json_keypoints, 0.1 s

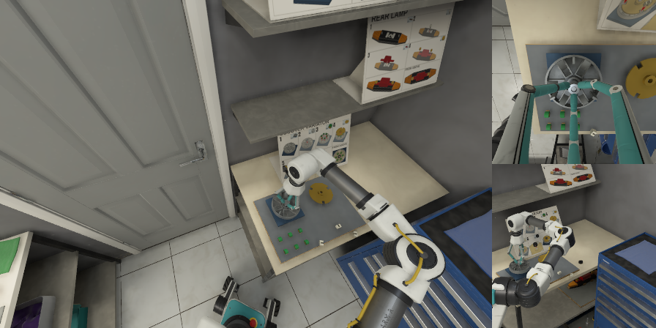R 593 -11 94, 1 0 -100, 25 -97 0, 18, tips 0 -16 199, 14 7 199, -13 7 199. Base. Camera 185 23 919, 53 23 -82, 39 -92 0
{"arm": {"points": [591.4, -11.0, 213.9, 587.9, 7.7, 93.9, 597.4, -29.1, 93.9], "thumb": [0.0, -15.6, 199.1], "index": [13.7, 7.4, 199.1], "middle": [-13.2, 7.3, 198.8]}, "base": [0.0, 0.0, 0.000]}

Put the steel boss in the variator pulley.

{"arm": {"points": [592.1, -11.0, 207.8, 590.4, 0.6, 87.8, 596.2, -22.1, 87.8], "thumb": [0.0, -3.9, 195.6], "index": [-1.9, -1.8, 193.1], "middle": [1.3, -1.1, 192.9]}, "base": [0.0, -0.1, 0.000]}
